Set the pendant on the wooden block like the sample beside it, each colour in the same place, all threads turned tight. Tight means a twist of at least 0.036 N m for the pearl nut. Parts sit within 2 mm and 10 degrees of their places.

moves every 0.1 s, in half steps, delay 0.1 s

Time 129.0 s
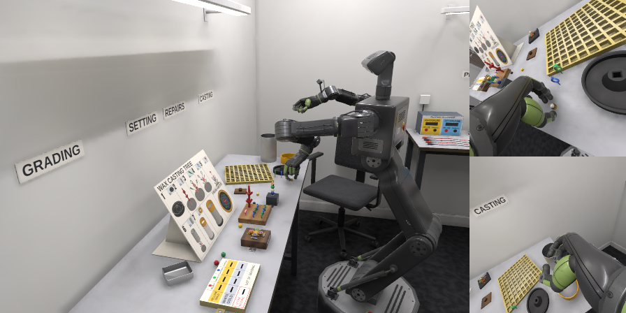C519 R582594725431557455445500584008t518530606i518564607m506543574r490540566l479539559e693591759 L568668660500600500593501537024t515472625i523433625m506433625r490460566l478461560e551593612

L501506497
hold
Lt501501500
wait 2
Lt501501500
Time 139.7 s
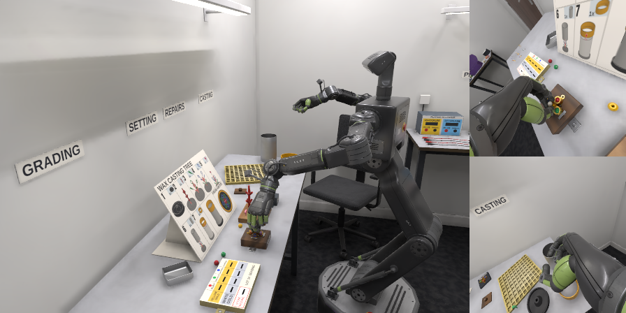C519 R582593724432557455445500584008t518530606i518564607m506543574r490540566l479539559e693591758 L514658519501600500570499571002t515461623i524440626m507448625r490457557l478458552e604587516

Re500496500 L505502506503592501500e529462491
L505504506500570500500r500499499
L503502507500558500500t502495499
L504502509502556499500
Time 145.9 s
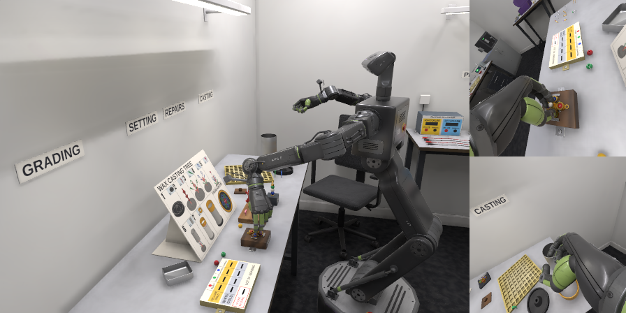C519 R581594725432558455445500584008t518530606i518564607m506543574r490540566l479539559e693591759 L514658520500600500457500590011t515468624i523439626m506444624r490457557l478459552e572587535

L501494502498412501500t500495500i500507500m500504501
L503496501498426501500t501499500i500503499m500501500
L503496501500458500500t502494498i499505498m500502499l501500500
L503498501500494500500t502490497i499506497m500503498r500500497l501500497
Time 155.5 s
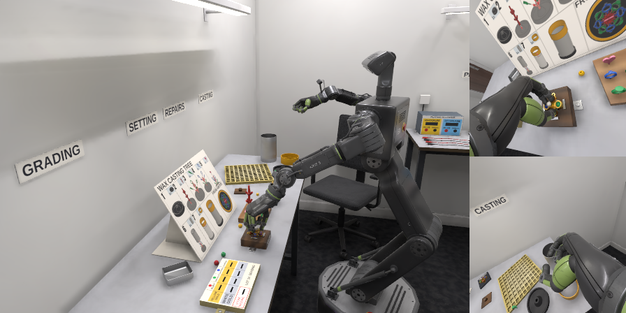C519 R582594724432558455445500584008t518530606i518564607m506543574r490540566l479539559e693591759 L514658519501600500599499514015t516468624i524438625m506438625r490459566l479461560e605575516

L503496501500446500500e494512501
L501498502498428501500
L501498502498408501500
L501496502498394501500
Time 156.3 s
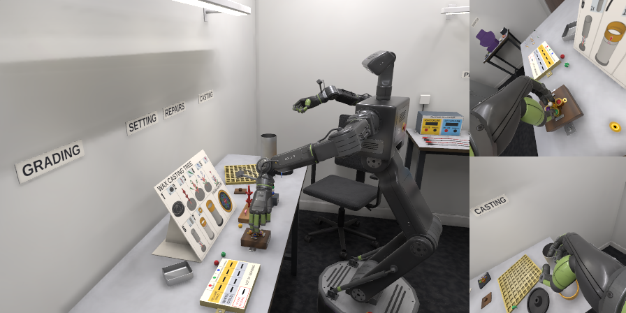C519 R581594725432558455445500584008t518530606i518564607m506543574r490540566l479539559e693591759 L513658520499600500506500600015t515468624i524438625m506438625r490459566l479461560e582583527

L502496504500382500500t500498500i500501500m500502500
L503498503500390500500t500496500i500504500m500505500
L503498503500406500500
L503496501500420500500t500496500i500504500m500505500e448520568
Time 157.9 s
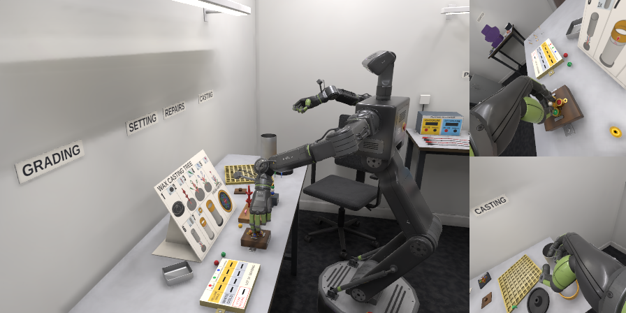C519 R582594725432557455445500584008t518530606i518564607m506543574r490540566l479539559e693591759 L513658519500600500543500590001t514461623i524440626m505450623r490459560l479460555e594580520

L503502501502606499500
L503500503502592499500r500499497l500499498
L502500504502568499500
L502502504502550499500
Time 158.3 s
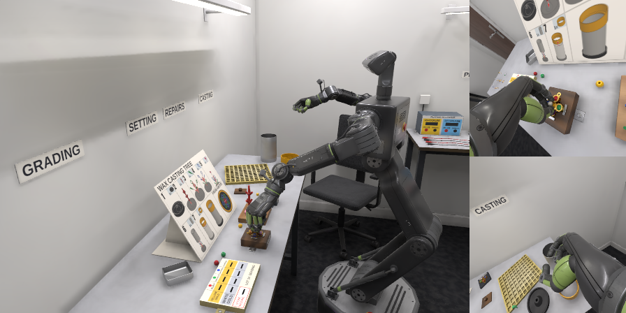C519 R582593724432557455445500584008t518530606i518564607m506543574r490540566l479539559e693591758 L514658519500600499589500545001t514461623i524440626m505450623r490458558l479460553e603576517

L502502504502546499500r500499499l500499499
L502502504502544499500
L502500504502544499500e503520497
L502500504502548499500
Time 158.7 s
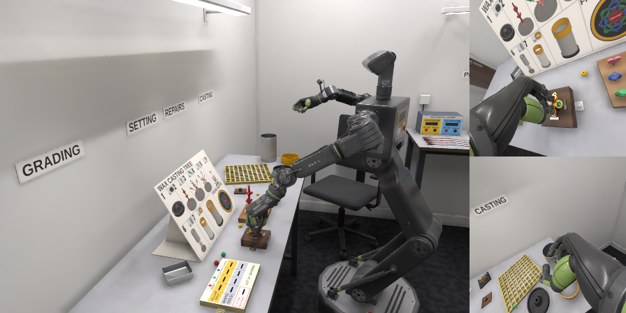C519 R582594724432557455445500584008t518530606i518564607m506543574r490540566l479539559e693591758 L513658519500600499600500506000t514461623i524440626m505451623r490458556l478458551e605575516

L502500504504550498500
L500500504504550498500t503493498i498511496
L501500506502552499500
L501500506501562497500
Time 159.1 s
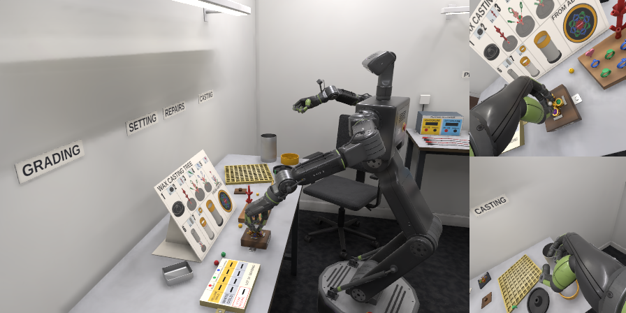C519 R582594724432557455445500584008t518530606i518564607m506543574r490540566l479539559e693591759 L513658518499600500597500475000t514461623i524440626m505451623r490457556l478458551e606583515

L503500505501578497500
L503498505503582497500t503494499i499507498
L503496505504552498500t501498499i500502499
L503494505502512499500t500501500i500499500m500498500
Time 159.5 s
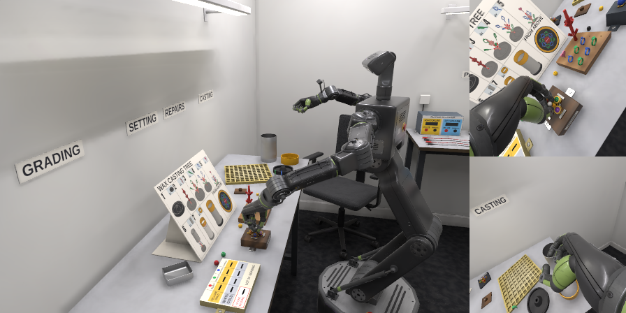C519 R581594724432558455445500584008t518530606i518564607m506543574r490540566l479539559e693591759 L513658518500600500568500426001t513462624i524441626m505452622r490457556l478458551e595591520

L507496506499464498500t500502499i500496500m500496500
L507498506499428498500t500503500i500495500m500495501
L507496506502420499500
L505494506503434501500m500496501
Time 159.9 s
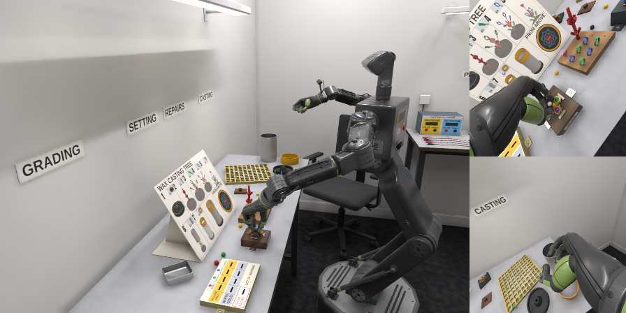C519 R582594724432557455445500584008t518530606i518564607m506543574r490540566l479539559e693591759 L513658518500600499587499450007t513465623i524436626m505449622r490457556l478458551e604587516

L503496507503444501500i500501500m500497501
L501498506500448500500
L501498506500448500500i500502500e487450506
L501500506502450499500
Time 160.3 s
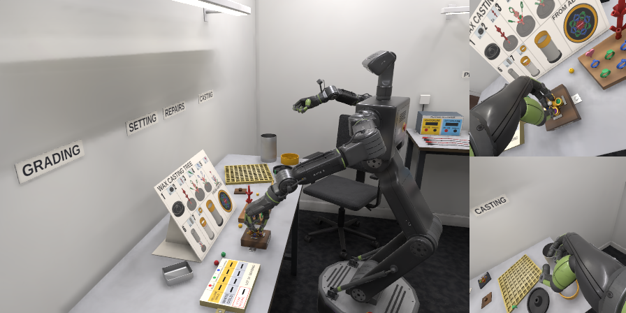C519 R582594724432557455445500584008t518530606i518564607m506543574r490540566l479539559e693591759 L514658519500600499599500489009t513466624i524436626m505446623r490457556l478458551e605577516

L503500505502452499500e484474508
L503500505500452500500
L500498504500452500500
L500498504500452500500
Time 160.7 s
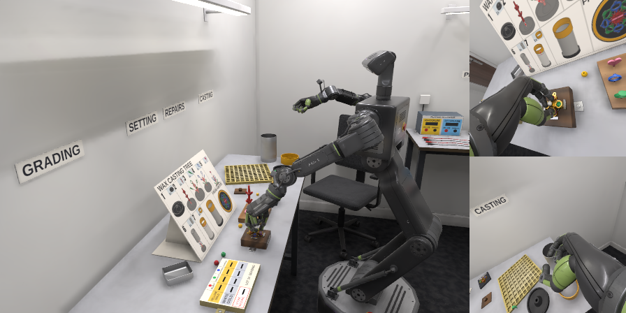C519 R582594724432558455445500584008t518530606i518564607m506543574r490540566l479539559e693591759 L514658519500600500597500524009t513466624i524437626m505445623r490457556l478458551e603573517

L500500504500438500500m500501500
L500500504500416500500
L499498503498398501500
L499498503498386501500m500502500
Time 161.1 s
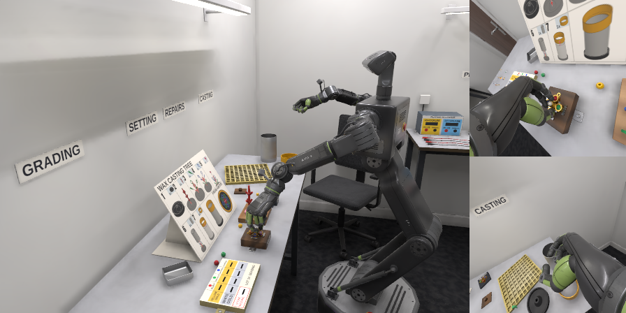C519 R582594724431557455445500584008t518530606i518564607m506543574r490540566l479539559e693591759 L514658520500600501572500569009t513466624i524437626m505445623r490457556l478458551e597576519

L499496503498380501500m500501500
L502496504497380499500m500499500
L502496504497380499500
L503496503499380498500m500497500r500500501l500500501
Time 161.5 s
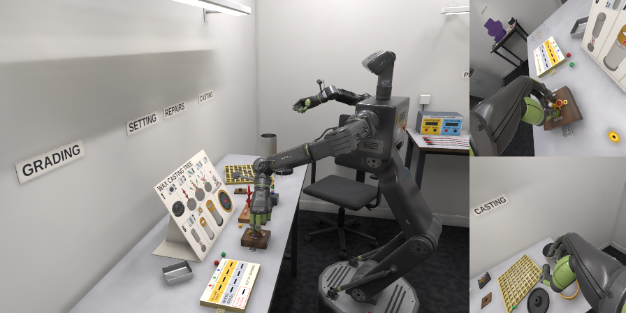C519 R581594725432558455445500584008t518530606i518564607m506543574r490540566l479539559e693591759 L513658520499600500494500600009t513466624i524437626m505446623r490457556l478458551e580584528

L504496505500384500500t502496501i499506500m501500503r500502510l501503509
L504496505500400500500
L503496503500414500500t502496500i499506499m501502501
L503496503500434500500t501498499i500502499m500503499e452520559
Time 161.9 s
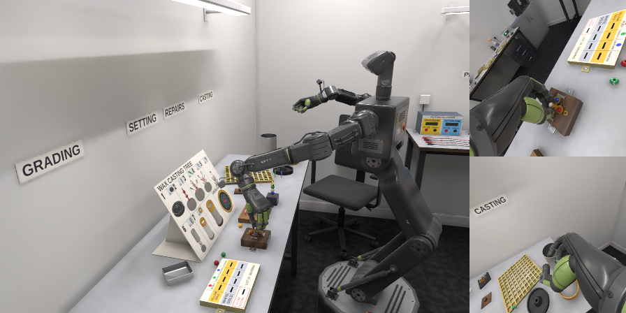C519 R581594725432558455445500584008t518530606i518564607m506543574r490540566l479539559e693591759 L513658520500600500424500565006t514464625i524441626m506445626r490460565l479461559e566591542

L504498500500468500500t501494498i500504499
L502498499500508500500t502489496i499505498m500503498r500500497l500500498
L504500498500546500500t502487496i498507498m500504498l501500497
L504500498500568500500
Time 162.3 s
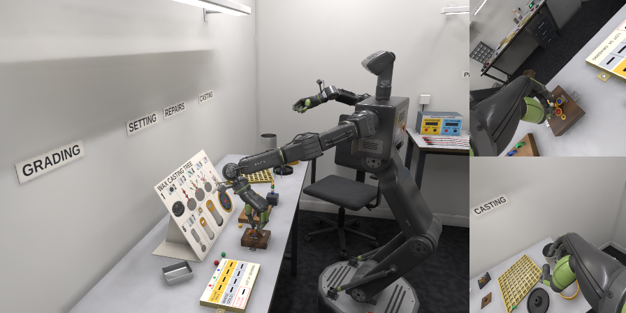C519 R581594725432558455445500584008t518530606i518564607m506543574r490540566l479539559e693591759 L513658520500600500416500554001t514462624i524442626m506448624r490459564l479461559e566590542

L504500498500584500500t503490497r500500497l501499497
L504502498500602500500i499508497
L504502498502614499500r500500497l500500498
L503502501502618499500t504491497r500500497l500500498
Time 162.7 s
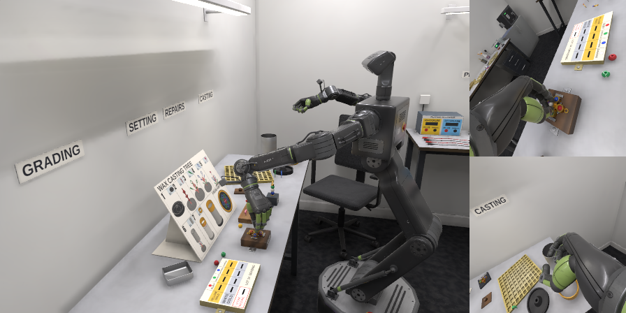C519 R582594725432557455445500584008t518530606i518564607m506543574r490540566l479539559e693591759 L513658520499600499469500595000t513461624i524441626m506451623r490459561l479460555e579584529

L503502501502618499500e581472445
L501502502502620499500r500499497l500499498
L501502502502618499500
L503502501502612499500
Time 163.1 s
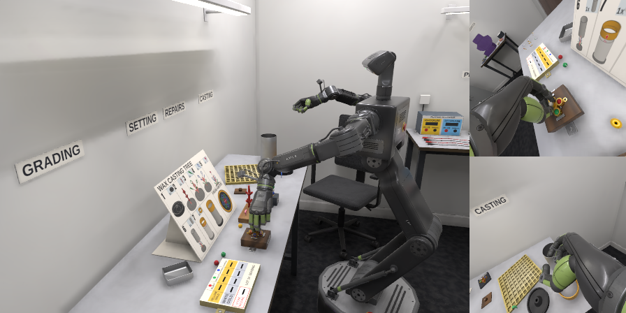C519 R582594724432557455445500584008t518530606i518564607m506543574r490540566l479539559e693591758 L514658519500600500553500585000t513460623i525441626m506450623r490459558l479460553e596578519

L503504503502600499500t504492498r499499499l500499498
L502502504502578499500
L502502504502558499500
L503502505502548499500t504493498r500499499
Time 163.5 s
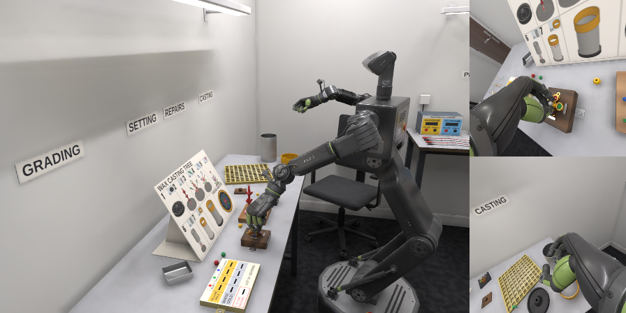C519 R582593724432557455445500584008t518530606i518564607m506543574r490540566l479539559e693591758 L514658519501600500594499535000t514459623i525440626m506450623r490458557l478459551e603573517

L503502505500544500500
L503502505501544502500
L502502504500546500500e516538491
L501502506502548499500
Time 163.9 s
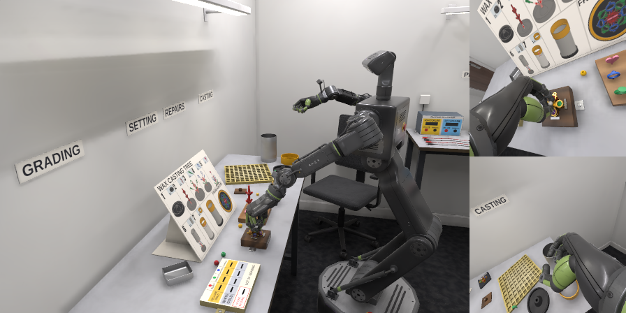C519 R581594724432558455445500584008t518530606i518564607m506543574r490540566l479539559e693591758 L513658518500600500600500507000t514459623i525439626m506450623r490457556l478459551e603572517

L501502506502552499500t504494498i497512496
L501502506502552499500
L501502506501554497500
L503502505501566497500t505492498i498510497
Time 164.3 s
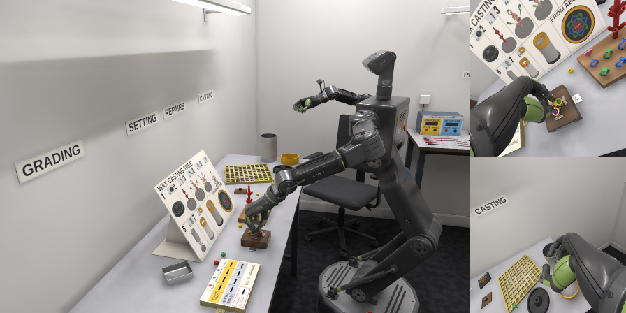C519 R582593724432558455445500584008t518530606i518564607m506543574r490540566l479539559e693591759 L513658518500600500594500467000t513460624i524440626m506451623r490457556l478459551e605586516

L503502505501582497500
L503500505502576499500
L505498506500546500500
hold
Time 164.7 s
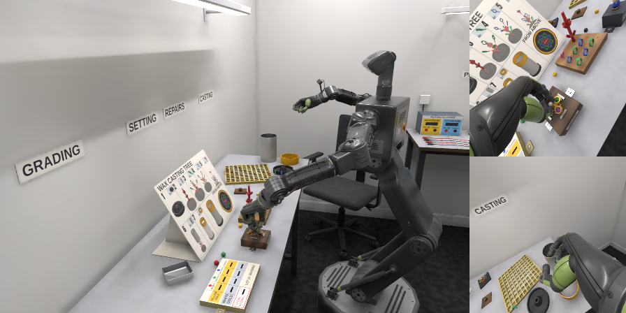C519 R581594724432558455445500584008t518530606i518564607m506543574r490540566l479539559e693591759 L512658518500600500566500425000t513461624i524441626m506452623r490457556l478459551e594591520

hold
Lt507490497m500498501
Lt504494498i499505498m500499500
L505498502502498499500t501499500i500501500m500499500
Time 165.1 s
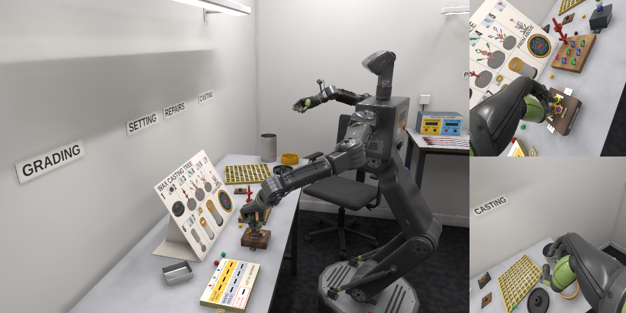C519 R582594724432558455445500584008t518530606i518564607m506543574r490540566l479539559e693591759 L513658518500600500564500423000t513461624i524442626m506452622r490457556l478459551e594590520

L505500502502482499500t500502500i500498500m500498500
L507500501499448498500t500504500i500496500m500496501
L508500503497422499500t501506500i500494500m500491502r500501501l500501501
L508498503500424500500t502505500m501487504r500503503l501502503
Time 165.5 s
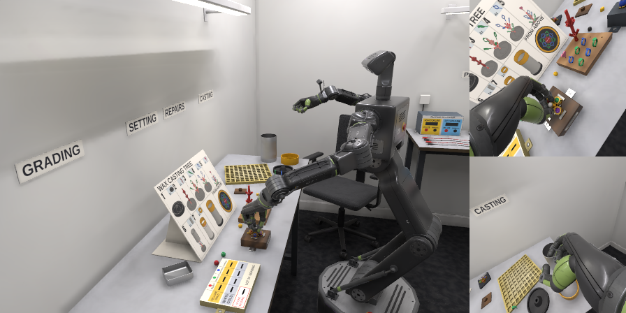C519 R581594725432558455445500584008t518530606i518564607m506543574r490540566l479539559e693591759 L513658518501600499586499449006t513465624i524438626m505450621r490458556l478459551e602588517

L504496505501438502500t502503500i499500500m501485504r500502506l500502505
L500498504501448502500m501486504r500501504
L500500504500450500500m501489503r500500503
L501498502500450500500m500498501r500500502l500499503
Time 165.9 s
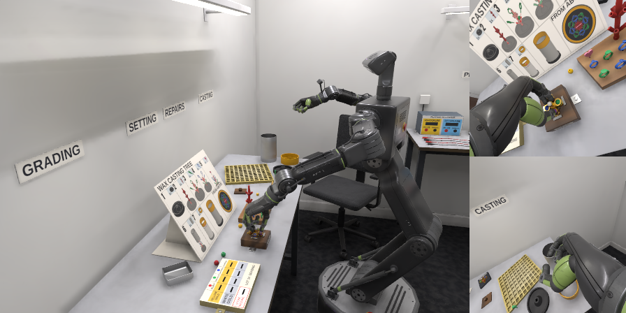C519 R582594724432557455445500584008t518530606i518564607m506543574r490540566l479539559e693591759 L514658519501600500599499488017t514468624i524438626m507434626r490460561l478461556e605578516

L503498503500452500500i500501500m500504500r500500502e483454510
L503498503501452502500r500500502l501500502e488474508
L501498502501454502500m500504499r500500502l501500501
L500496500498454501500r500500502l501500501
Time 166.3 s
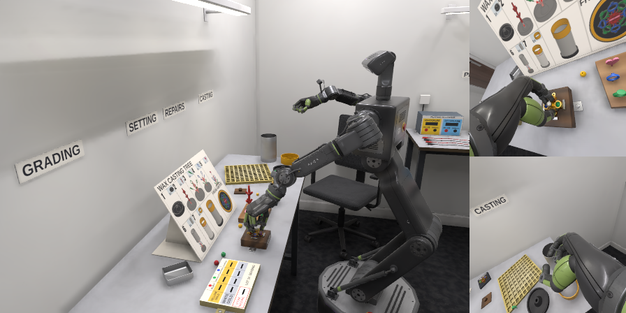C519 R582594725432558455445500584008t518530606i518564607m506543574r490540566l479539559e693591759 L513658520500600501598500522016t515468624i524438626m507436626r490460564l479460558e603571517

L502498499498452501500r500500502l500500501
L503498501500434500500m500502500
L503498501500412500500l500501501
L500498500498396501500
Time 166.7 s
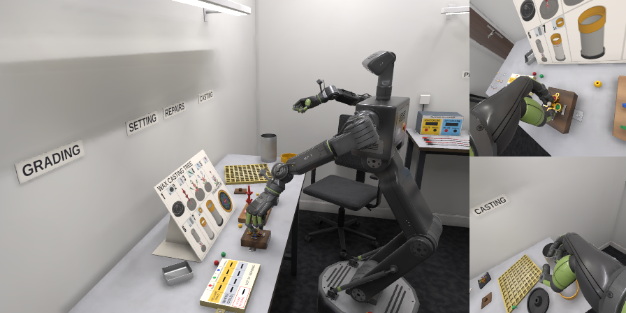C519 R582594725432557455445500584008t518530606i518564607m506543574r490540566l479539559e693591759 L513658520500600501576499565015t515468624i524439625m507438626r490460566l478461559e598574519

L501498502498386501500i500499500
L502498504498382501500
L502496504498380501500
L502496504498380501500m500499500
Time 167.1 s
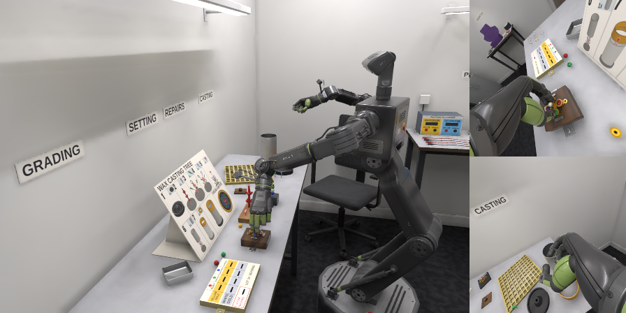C519 R581594724432558455445500584008t518530606i518564607m506543574r490540566l479539559e693591759 L513658519499600500500500600015t515468624i524439625m507439625r490460566l479461560e583582526

L502496504500382500500
L503498505500390500500t500495500i500505500m500505500
L503498503500404500500e440528565
L503496503500416500500i500505500m500505500
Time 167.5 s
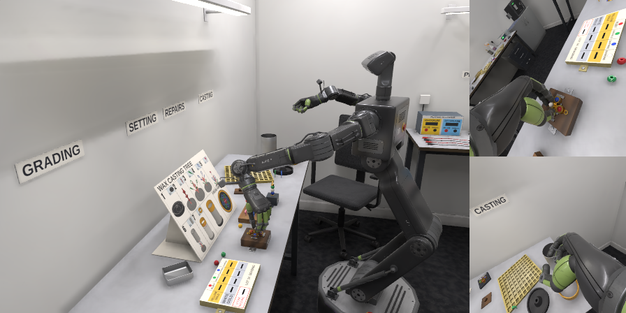C519 R581594725432558455445500584008t518530606i518564607m506543574r490540566l479539559e693591759 L513658520500600500427500569009t514466624i524441626m507442626r490460566l479461560e568590539

L503494501500440500500t501500500i500499500m500506500
L504498500m500505500
L504500500500516500500t501499500i499503500m500501500
L504500498500552500500t501493498i499506498m499501498r500500499l500500499
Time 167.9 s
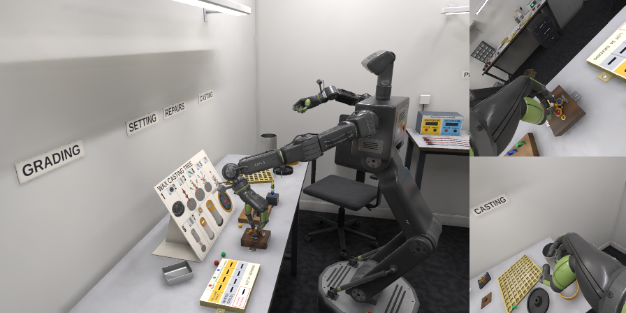C519 R581594725432558455445500584008t518530606i518564607m506543574r490540566l479539559e693591759 L513658520500600500414500552006t515465624i524440626m507447626r490460566l479461560e564592545

L504500498500572500500t501488496i499509497m499503497r500500497l501500497
L504500498500588500500t501485495i499509497m499505497
L502500499502604499500t502486495r500500497l501499497
L504500498502614499500t504488496i498509497r500500497l501499497
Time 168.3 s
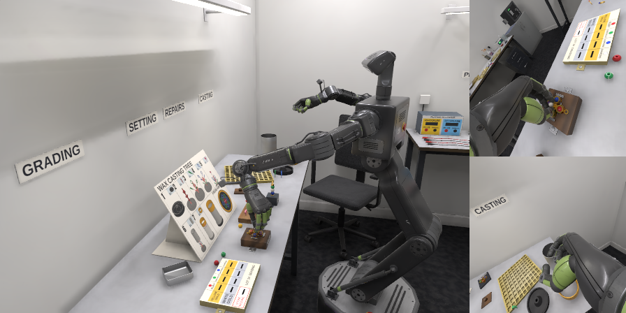C519 R582594725432557455445500584008t518530606i518564607m506543574r490540566l479539559e693591759 L513658520500600499454501589000t513461623i525442626m506450623r490460563l479461557e572588535

L504500500503618501500i497510497e578462440
L503500501503618501500r500500497l500500498
L503500501502618499500t505490497i497511496r500500497l500500498e579468457
L503500501502616499500
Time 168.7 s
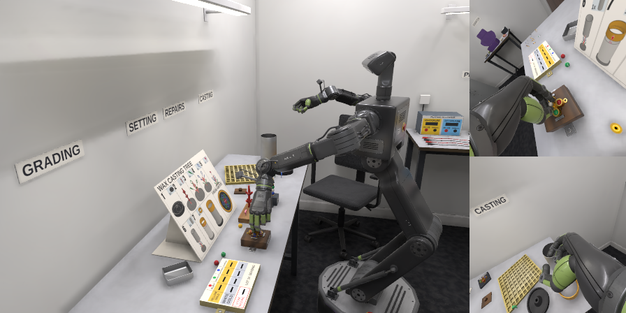C519 R582593724432557455445500584008t518530606i518564607m506543574r490540566l479539559e693591759 L513658519500600500548500587000t513461623i524441626m506451623r490460559l479460554e592578521

L503502503504610498500t506490497r500499498l500499498
L503502503502596499500
L502502504503568501500
L503502505502548499500t504491497i498512496r499499499l500499499
